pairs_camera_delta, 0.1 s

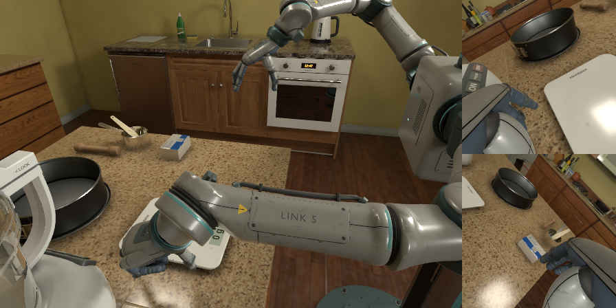R 70 -195 850, 2 86 51, -100 5 -3, 93, tips 15 -10 122, 21 103 119, 4 105 123, -13 105 119, -28 101 98. L -128 191 526, 10 73 68, 98 6 -21, 62, tips 15 10 122, 21 -103 119, 6 -31 92, -9 -29 91, -16 -29 81. Camera 482, -2 -86 -51

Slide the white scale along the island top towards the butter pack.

R: position x=+0 y=+0 z=+0 | L: position x=+0 y=+5 z=+4 thumb thumb_x=+0 thumb_y=+0 thumb_z=+0 middle middle_x=+0 middle_y=+0 middle_z=+0 ring ring_x=+0 ring_y=+2 ring_z=-3 little little_x=+0 little_y=-1 little_z=+1
